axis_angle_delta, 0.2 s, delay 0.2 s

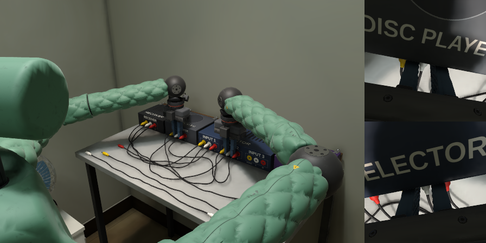R 844 239 817, 0 0 -100, 14 -99 0, 17. L 804 500 818, 0 0 -100, 14 -99 0, 17. Base. Camera 17 -521 1431, 57 72 -40, 77 -64 -5

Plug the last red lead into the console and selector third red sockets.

right position: -1.7 -0.7 2.7; rotation: -0.02 0.01 -1.00 4.4
left position: -1.6 0.1 2.6; rotation: 0.06 -0.05 1.00 5.2
base: 0.0 0.0 0.0
